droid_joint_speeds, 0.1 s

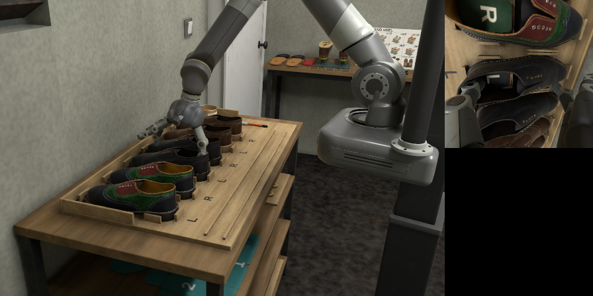R joints -2 36 12 111 -26 24 11, 623 119 101, 24 5 -97, 95 19 24, 140, tips 0 -83 176, 30 123 158, 0 80 178, -30 125 157. Torso joints 853. Base. Camera -135 1151 641, 46 -80 -39, -86 -50 2

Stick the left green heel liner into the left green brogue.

[-0.01, 0.07, 0.01, -0.15, -0.01, 0.09, -0.05, 0.08, 0.000, 0.000, 0.000, 0.000, 0.000, 0.000, 0.000, 0.000, 0.000, 0.000, 0.000, 0.000, 0.000, 0.000, 0.000, 0.00]
